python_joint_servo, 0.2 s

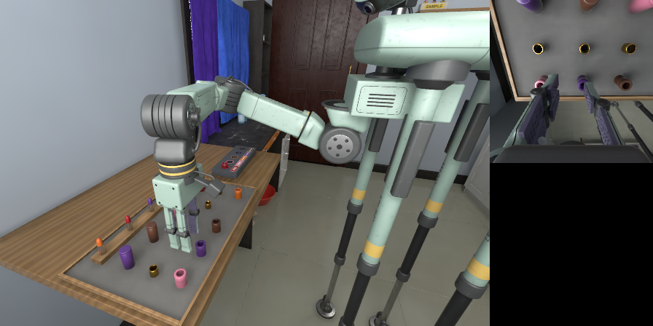R joints 4 108 -83 104 -71 92 -76, 526 368 83, -1 -1 -100, -4 -100 1, 38. Torso joints 556. Base. Camera 313 681 419, 25 -87 -43, -96 -29 1
arm.servo_j([0.067, 1.877, -1.457, 1.823, -1.237, 1.611, -1.318])
arm.gripper.move(0.038)
torso.move(0.556)
base.move(0.000, 0.000, 0.000)

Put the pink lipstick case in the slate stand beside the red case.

arm.servo_j([-0.050, 1.869, -1.497, 1.732, -1.262, 1.596, -1.301])
